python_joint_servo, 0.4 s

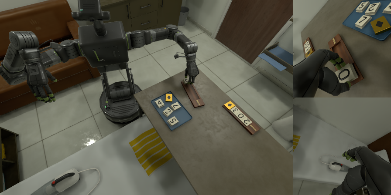R joints 111 54 -46 115 -96 115 -126, 435 -252 309, 0 0 -100, 100 0 0, 96, tips 15 -12 123, 21 106 124, 4 106 125, -13 107 122, -28 104 102. L joints 128 119 -106 117 82 -66 1, 339 533 45, -1 0 -100, -100 -3 1, 39, tips 15 -20 125, 23 -75 126, 6 -75 125, -10 -42 56, -22 -42 51. Torso joints 160. Base. Camera 918 94 849, -52 12 -84, 23 97 -1
right.servo_j([1.939, 0.939, -0.809, 2.013, -1.676, 2.014, -2.197])
right.gripper.move(0.096)
right.move_thumb(0.015, -0.012, 0.123)
right.move_index(0.021, 0.106, 0.124)
right.move_middle(0.004, 0.106, 0.125)
right.move_ring(-0.013, 0.107, 0.122)
right.move_little(-0.028, 0.104, 0.102)
left.servo_j([2.237, 2.084, -1.848, 2.048, 1.423, -1.153, 0.012])
left.gripper.move(0.039)
left.move_thumb(0.015, -0.020, 0.125)
left.move_index(0.023, -0.075, 0.126)
left.move_middle(0.006, -0.075, 0.125)
left.move_ring(-0.010, -0.042, 0.056)
left.move_little(-0.022, -0.042, 0.051)
torso.move(0.160)
base.move(0.000, 0.000, 0.000)

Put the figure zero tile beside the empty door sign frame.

right.servo_j([1.942, 0.938, -0.808, 2.012, -1.675, 2.016, -2.196])
left.servo_j([2.235, 2.022, -1.909, 2.215, 1.300, -1.129, 0.268])
left.gripper.move(0.025)
left.move_thumb(0.016, -0.034, 0.122)
left.move_index(0.023, -0.067, 0.125)
left.move_middle(0.006, -0.068, 0.123)
left.move_ring(-0.010, -0.043, 0.056)
left.move_little(-0.021, -0.042, 0.051)
